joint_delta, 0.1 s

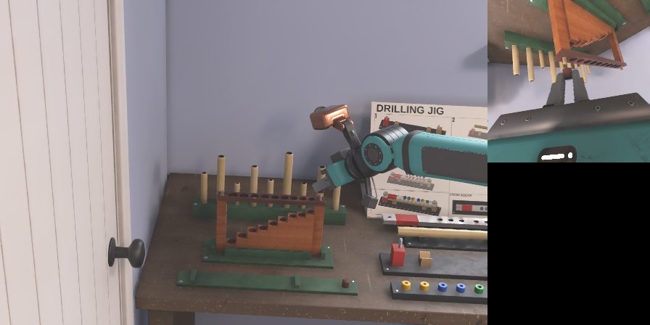R joints 32 -10 114 0 29 0, 612 -349 197, 63 -40 -67, 53 85 0, 15. Camera 376 1211 1008, 23 -87 -44, -96 -28 3

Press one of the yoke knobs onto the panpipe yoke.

R502503503501492499485
